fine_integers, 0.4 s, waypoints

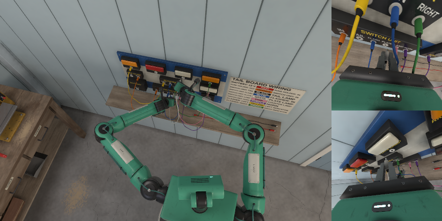R 692 273 419, 71 43 -56, 2 -81 -59, 11. L 701 344 188, 71 -15 -69, 0 -98 20, 11. Base. Camera -92 14 1713, 41 20 -89, 29 -95 -8
69159,27334,41850,-23439,2860,-9794,1109,70110,34429,18788,27269,1107,11261,1108,0,0,0

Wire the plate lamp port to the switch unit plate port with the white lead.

72191,26881,38614,-23509,2861,-9746,12,71945,34493,16095,27349,1229,11179,11,1,-45,-3
